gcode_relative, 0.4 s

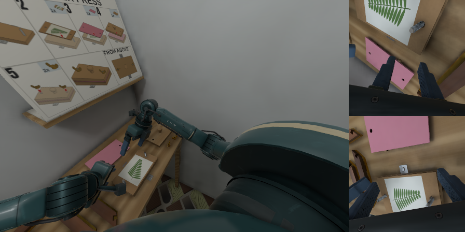R 474 -103 75, 1 53 -85, 41 -78 -48, 100. L 413 18 64, 53 -22 -82, -41 78 -48, 40. Base. Camera 98 -52 510, 63 -48 -61, -61 -79 0

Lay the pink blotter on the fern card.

T1 G91 G1 X59.7 Y32.2 Z0.2 A0.0 B-0.1 C-3.9 S100.0
T2 G91 G1 X68.9 Y36.9 Z-1.1 A0.1 B0.1 C-4.1 S39.7
